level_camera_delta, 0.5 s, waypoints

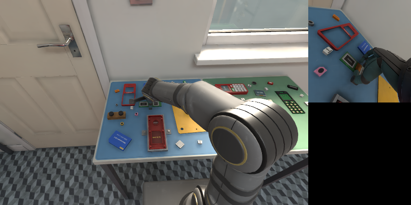R -19 521 463, 0 100 0, -4 0 100, 18, tips 14 18 90, 14 61 91, 6 37 63. Base. Head -3 48. Camera 1325, 0 74 67, 100 0 0

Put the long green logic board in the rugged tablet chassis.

R500500500500500500491t500503500i501492499m500500499 E499500
